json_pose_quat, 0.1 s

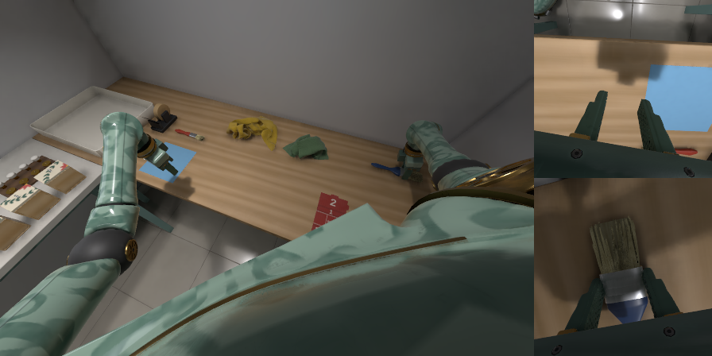R 232 -737 18, -22 -21 -95, -70 71 0, 47. L 569 130 130, 9 -10 -99, 84 55 2, 38. Base. Head -25 58. Camera 98 -30 643, 48 -22 -85, -42 -91 0
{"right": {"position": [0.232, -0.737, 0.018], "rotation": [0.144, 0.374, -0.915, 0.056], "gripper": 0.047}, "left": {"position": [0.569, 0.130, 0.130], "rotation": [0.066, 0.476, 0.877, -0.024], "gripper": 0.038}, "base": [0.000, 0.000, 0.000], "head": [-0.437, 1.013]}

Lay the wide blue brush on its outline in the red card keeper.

{"right": {"position": [0.232, -0.738, 0.024], "gripper": 0.037}}
